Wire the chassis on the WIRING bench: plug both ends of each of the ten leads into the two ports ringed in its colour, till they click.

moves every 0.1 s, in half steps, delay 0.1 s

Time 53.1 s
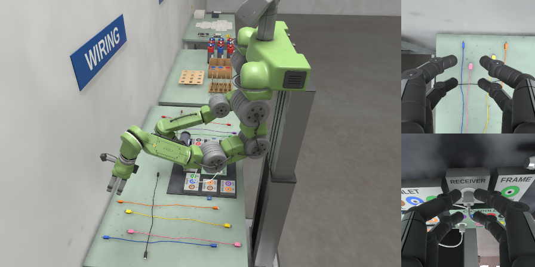C536 R483758540547588497509499600015t518484646i518516647m482515647r482485647e526679554 L421697437459591503509500600030t518523647i518477647m482477647r482523647e513675452

R473448505i500499500
R441458511498500500500
R412464524
R395468540
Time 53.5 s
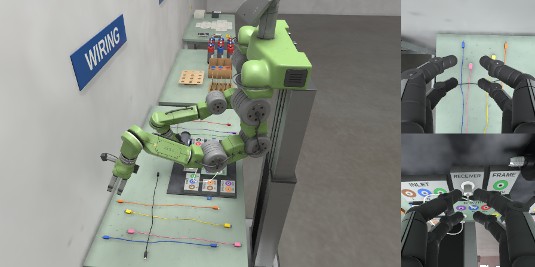C536 R475748542547588496509500600014t518485646i518515647m482515647r482485647e522674554 L421697437459591503509500600030t518523647i518477647m482477647r482523647e513674452

R394480558e399480516 Le498498500
R401490571499500504500
R416498582501500514500
R425502588503500529500
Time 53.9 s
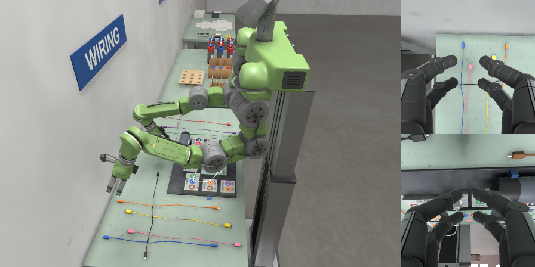C536 R452745555546589495510500600014t518485646i518515647m482515647r482485647e500669557 L420698436459591503509500600030t518523647i518477647m482477647r482523647e513674452

R441510589504500543500e500516520 Le494508499
R451512589506500556500t500497500i500503500m500503500r500497500
R462514586507500560500t500492500i500508500m500508500r500492500
R471516582507500560500m500508500
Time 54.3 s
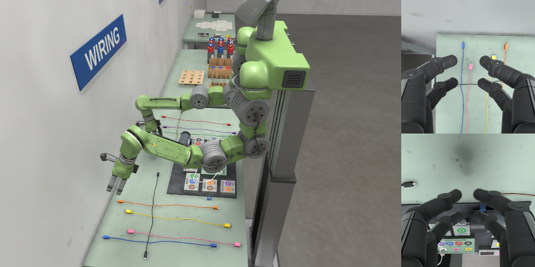C536 R438747574516599498510501599017t518483646i518516647m482516647r482484647e502672564 L421697437459591503509501600030t518523647i518477647m482477647r482523647e513675452

R477518581507500560500
R483520580507500560500
R489520579508500558500
R494520576506500558500
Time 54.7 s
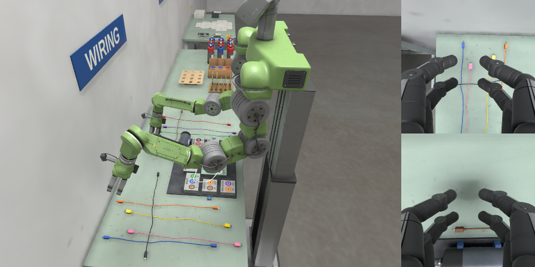C536 R432751591475597502510501599029t518477646i518522647m482523647r482477647e520685568 L421697437459591503509500600030t518523647i518477647m482477647r482523647e513675452

R500522575506500556500
R505522572508500554500
R508520569507500550500
R511518561506500546500
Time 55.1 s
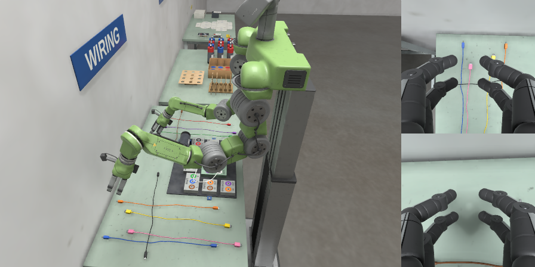C536 R430755607440580505509501600029t518477646i518523647m482523647r482477647e535694568 L421697437459591503509500600030t518523647i518477647m482477647r482523647e513675452

R514516555507500542500
R517516550505502538500
R516514546504502533500
R516514544503502529500
